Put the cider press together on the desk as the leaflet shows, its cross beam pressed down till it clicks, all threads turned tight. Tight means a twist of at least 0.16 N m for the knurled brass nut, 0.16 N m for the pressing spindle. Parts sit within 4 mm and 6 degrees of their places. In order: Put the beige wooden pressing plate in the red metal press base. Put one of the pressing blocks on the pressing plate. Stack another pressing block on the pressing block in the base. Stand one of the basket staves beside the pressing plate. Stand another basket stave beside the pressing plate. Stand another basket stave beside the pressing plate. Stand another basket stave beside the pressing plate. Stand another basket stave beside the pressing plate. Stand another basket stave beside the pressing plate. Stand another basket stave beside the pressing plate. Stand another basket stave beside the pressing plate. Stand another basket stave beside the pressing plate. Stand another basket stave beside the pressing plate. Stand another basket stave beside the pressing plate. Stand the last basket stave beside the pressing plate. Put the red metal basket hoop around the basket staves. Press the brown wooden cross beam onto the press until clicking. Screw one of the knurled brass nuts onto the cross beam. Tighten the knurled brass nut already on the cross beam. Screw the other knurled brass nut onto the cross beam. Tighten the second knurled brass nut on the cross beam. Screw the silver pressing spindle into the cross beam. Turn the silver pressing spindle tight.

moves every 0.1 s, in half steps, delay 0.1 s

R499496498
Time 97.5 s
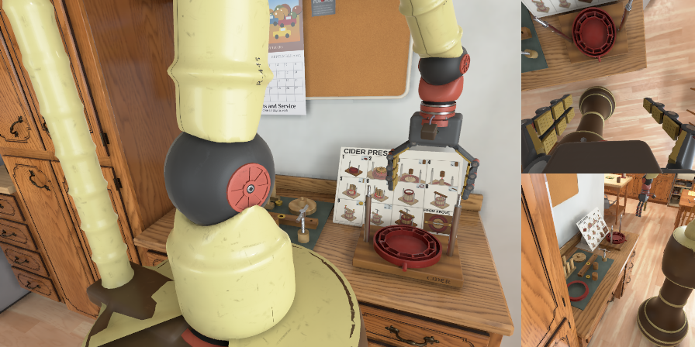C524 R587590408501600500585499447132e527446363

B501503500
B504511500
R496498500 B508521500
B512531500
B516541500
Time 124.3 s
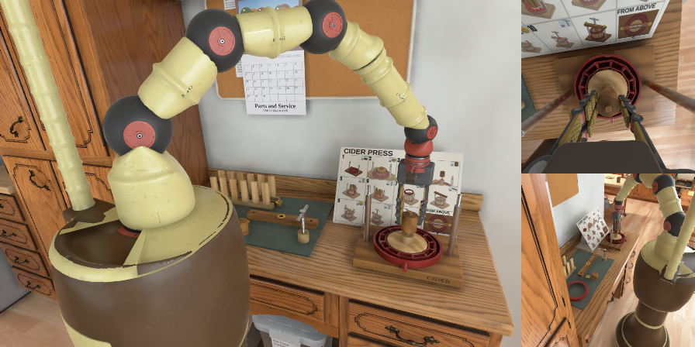C524 R603638458500600500587500450042e529499431

hold
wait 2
R496494500
R494494502
hold
hold
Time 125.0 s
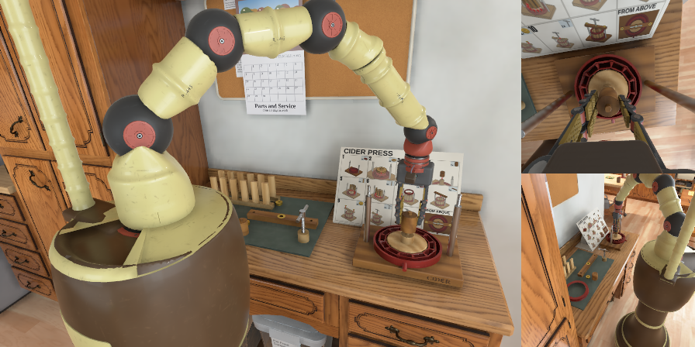C524 R603638459500600500587500450042e529498431

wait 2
R499500498
R497504499
R497506499
R497506499
R497506499
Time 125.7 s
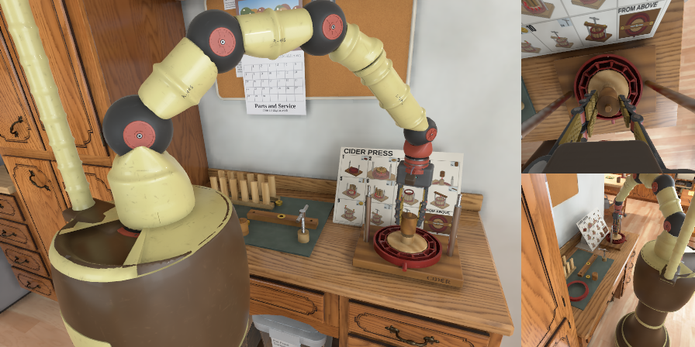C524 R603639459500600500587500450042e529500431

R497508499
R497508499
R496508498
R496506498
R496504498499500498500
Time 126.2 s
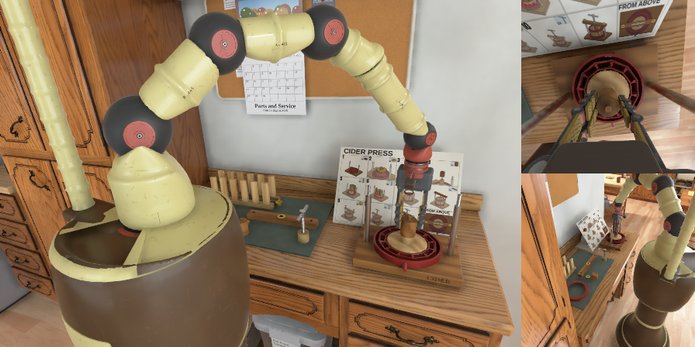C524 R603642459500600500587500450042e530502431

R497496499500500500500
hold
hold
hold
hold
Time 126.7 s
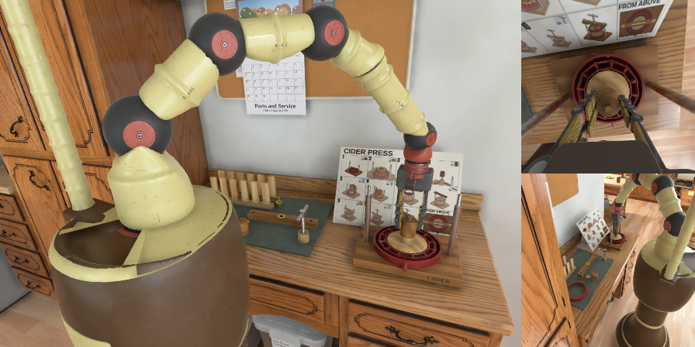C524 R603642459500600500587500450042e530502431

hold
R496496498499500498512
hold
hold
hold
hold
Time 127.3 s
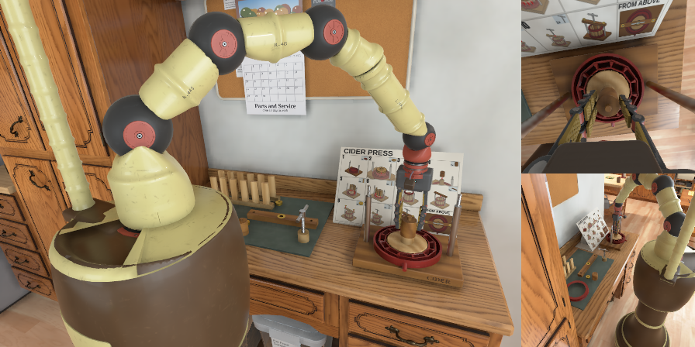C524 R603643458501600500587499450048e530502431

hold
hold
R496482500
R496466500
R494450499
R490444495498500501510
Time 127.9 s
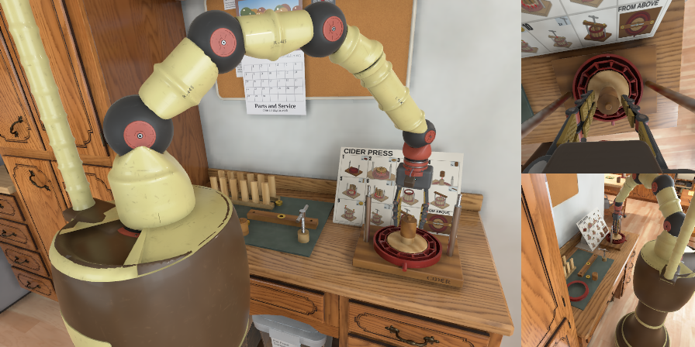C524 R603640459501600500587499450054e529499431

R474450486
R452466474
R426482459
R412488452500498500500
R400492452
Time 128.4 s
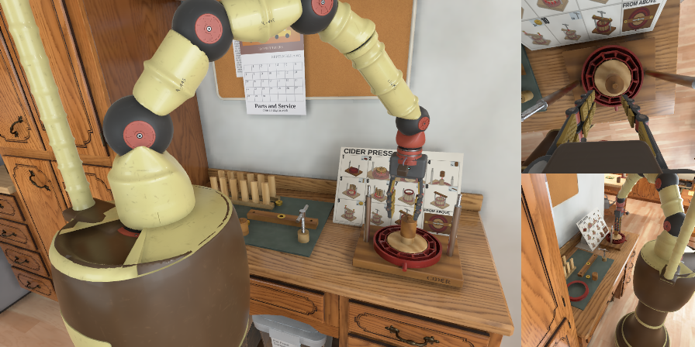C524 R594630454501600499587499450054e523487428

R396496460
R392498479
R391498496
R391498515
R393498526499498503500
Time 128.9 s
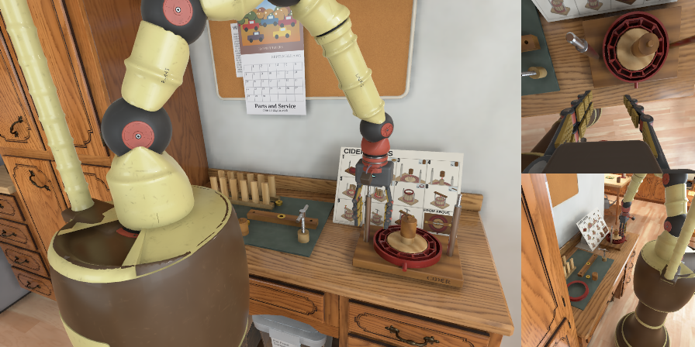C524 R567630446501600500587499451064e511474425

R395498536
R398500542
R400500548
R402498551
R405498556
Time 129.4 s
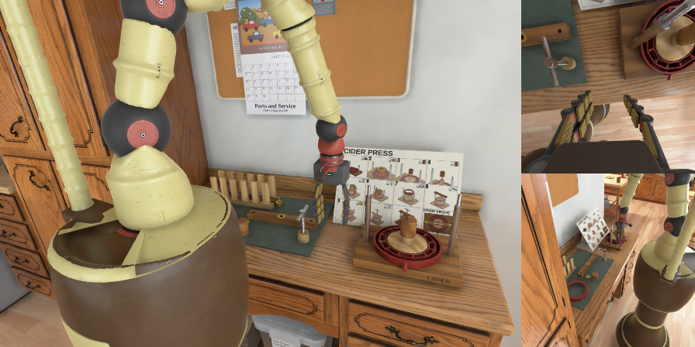C524 R540631456501600499588499452064e498468433

R406498558
R407500559501498502500
R409500561
R410500563
R410498563
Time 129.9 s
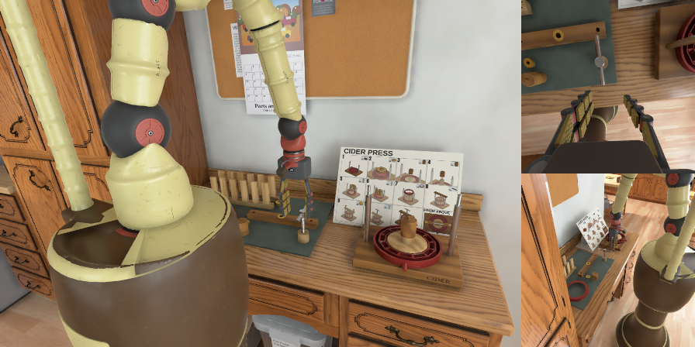C524 R515631471501600499588499453064e485465444

R409498561501498502500
R409500561
R410500560
R411502562
R411508562
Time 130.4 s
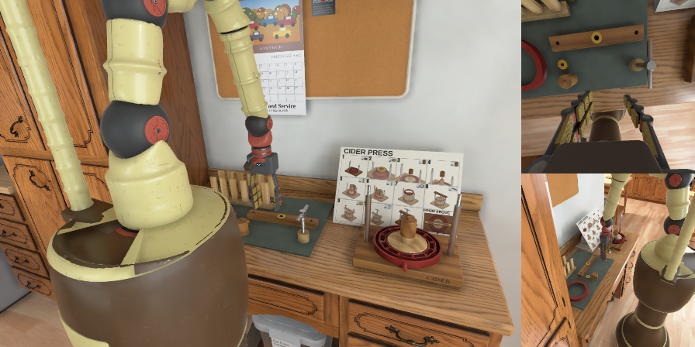C524 R491632488501600499588498453064e470465455

R413516561
R422532552501498502500
R433548548
R452558533
R474558519
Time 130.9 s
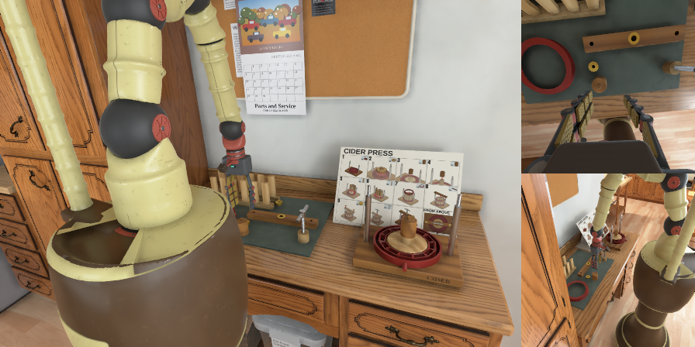C524 R470639503501600499589498454064e457472468

R490546506
R498528501
R499512498
hold
hold
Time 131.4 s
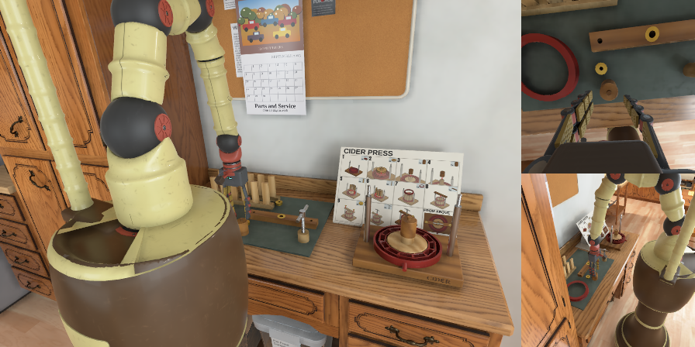C524 R466650506501600499589499454064e456481474

hold
R502498499
hold
hold
R504498495
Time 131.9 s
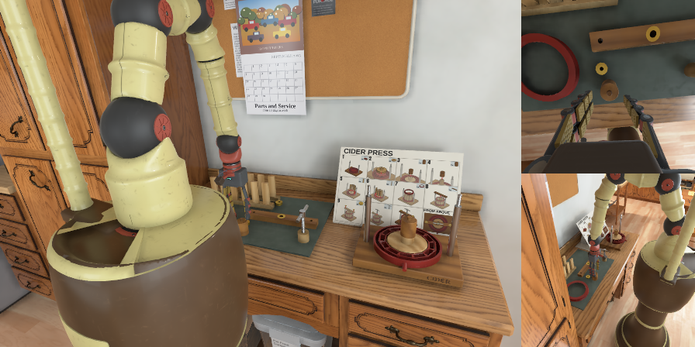C524 R466650506500600500589499454064e457481475

hold
R502498496
hold
hold
R506510506
R511526510
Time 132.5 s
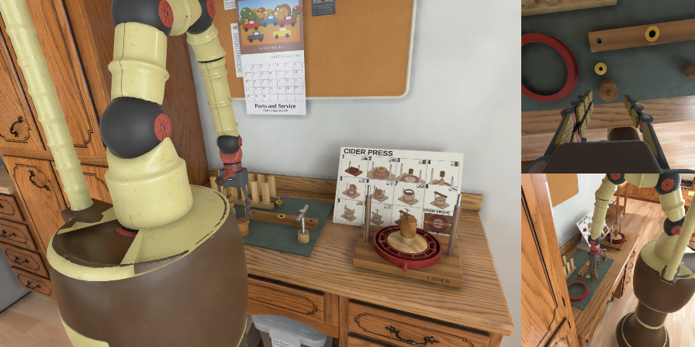C524 R466650506500600500589499454064e457481475

R510542508
R506546501
R501538497
R500522496
hold
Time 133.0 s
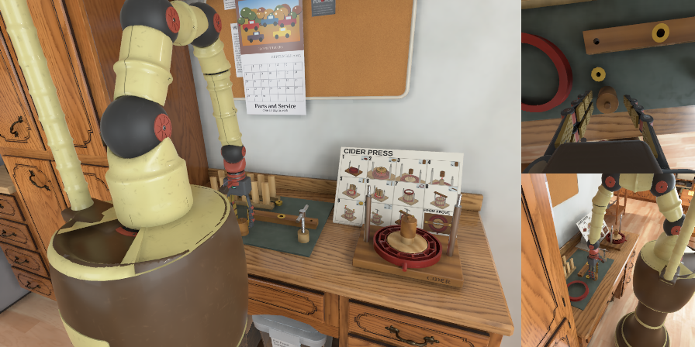C524 R468661508500600499589499454064e459491480

R501498497
hold
R502498499501500502468
hold
hold
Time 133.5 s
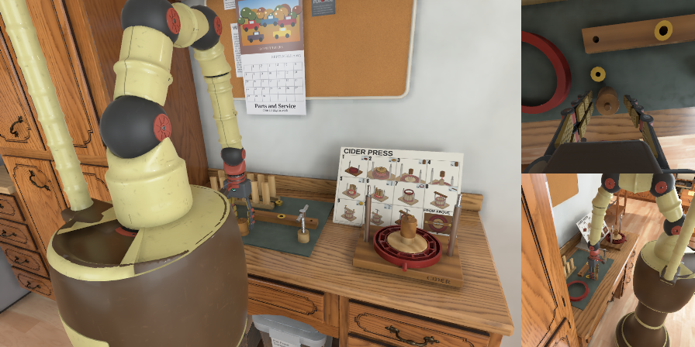C524 R468662508500600500589500454064e460492480

hold
hold
hold
hold
hold
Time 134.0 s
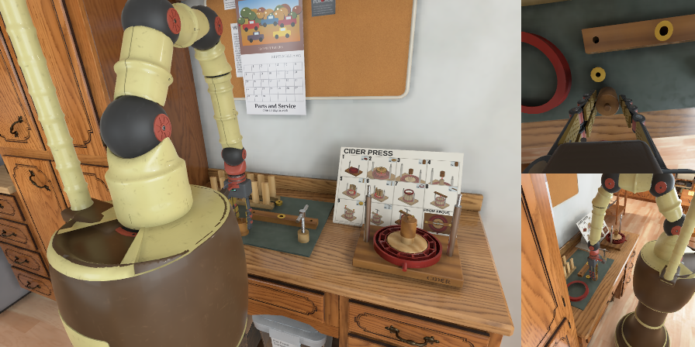C524 R468662508500600500589500454043e460492480

hold
hold
R499494498
R499478498
R502458496
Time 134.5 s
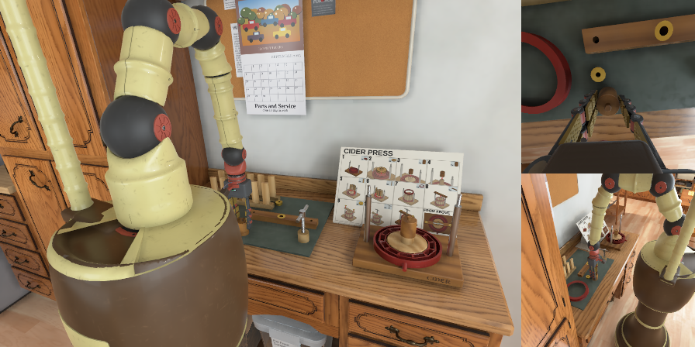C524 R468662508500600500589500454042e460492480

R512434492
R525420484
R548416474
R566424462
R579434456497502499500
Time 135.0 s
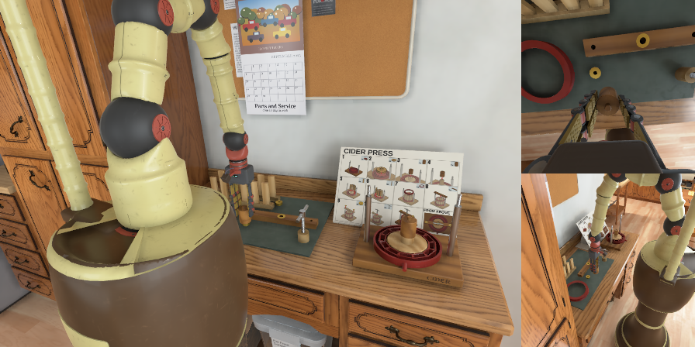C524 R473646505500600501589500454042e461478471

R585440455
R588448453
R592452451
R594458449500502500500
R596460450
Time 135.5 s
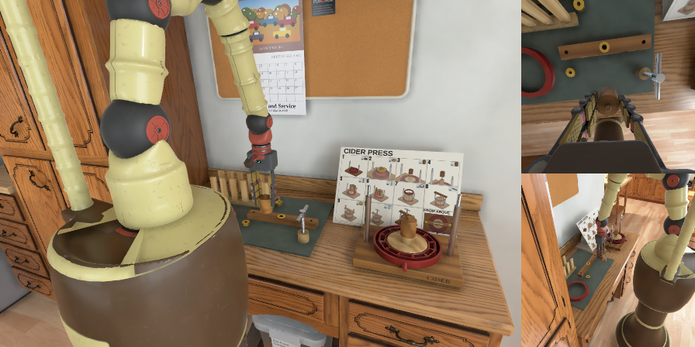C524 R495631494500600500589500453042e472466456

R595464448
R597464447
R595464448
R596466450
R595468448
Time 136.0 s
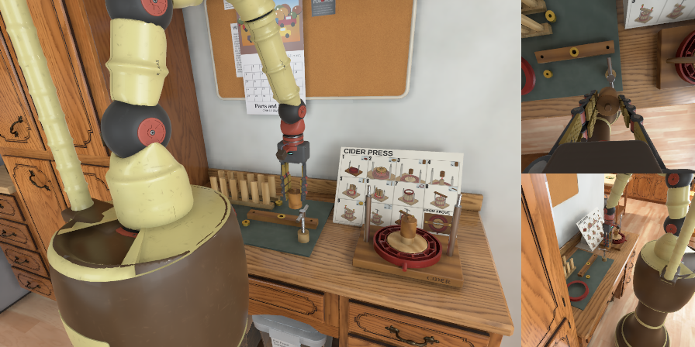C524 R520621481499600501588501453042e483461443

R596466450
R597466452499502498500
R598466453
R597466454
R598466456
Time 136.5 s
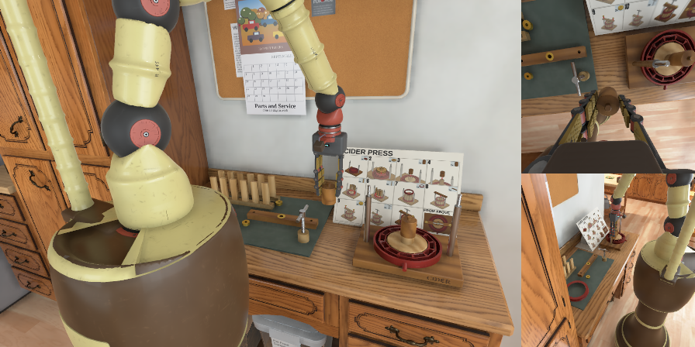C524 R546613468499600500588501452042e493460433

R601466461
R600466464
R600466471
R602466477
R602470489499502498500
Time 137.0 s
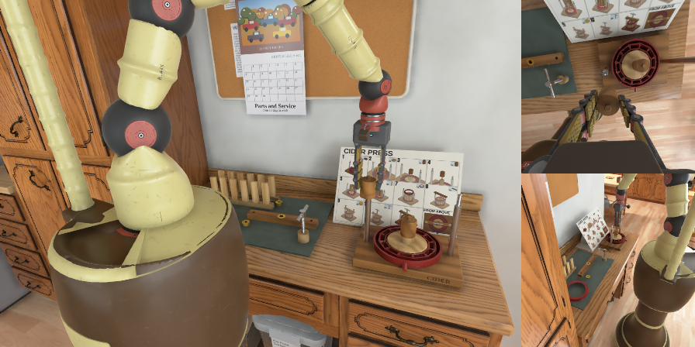C524 R573605458499600500588501452042e504463427

R600476500
R591502508
R575530509501500497500
R552562507
R531580504
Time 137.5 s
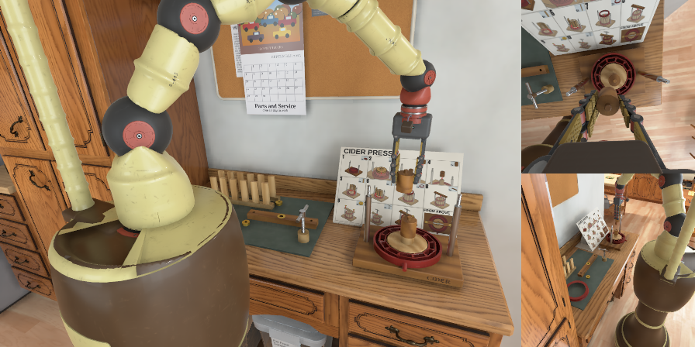C524 R598604458498600499587501451042e517475427

R513578501
R502564499
R497542499
R494526499
R497510499
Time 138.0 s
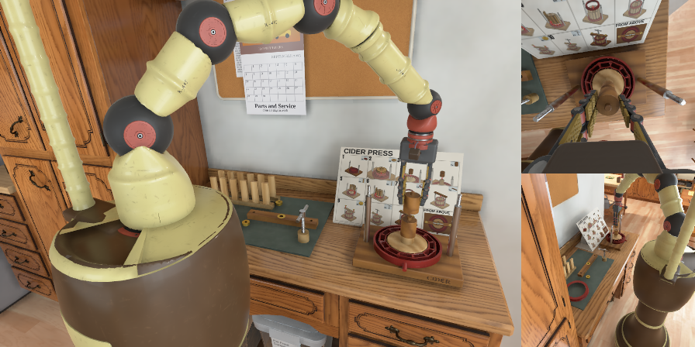C524 R603622459499600499587500451042e525489430

hold
R497500499
hold
hold
hold
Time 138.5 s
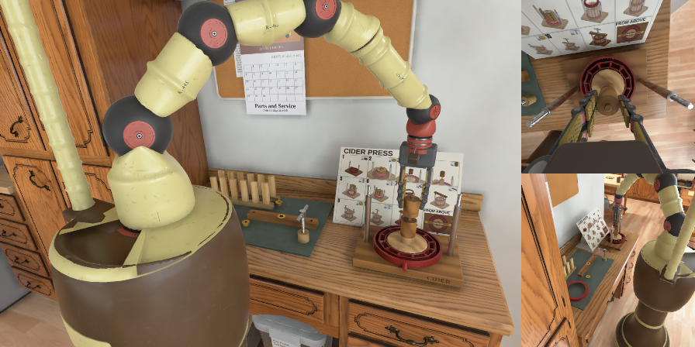C524 R604624459500600500587500451042e525490430

hold
hold
R494494499
R490494499
hold
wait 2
